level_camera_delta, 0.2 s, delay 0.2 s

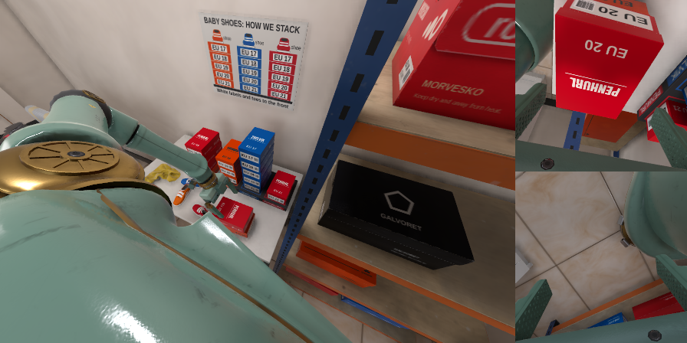R 233 945 -282, 0 100 0, -75 0 66, 110. L -121 622 349, 42 89 -17, 37 0 93, 110. Base. Head 41 50. Camera 1506, 0 77 64, 100 0 0

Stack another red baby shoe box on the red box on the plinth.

R500500500 L505529489500503500500 B500500500
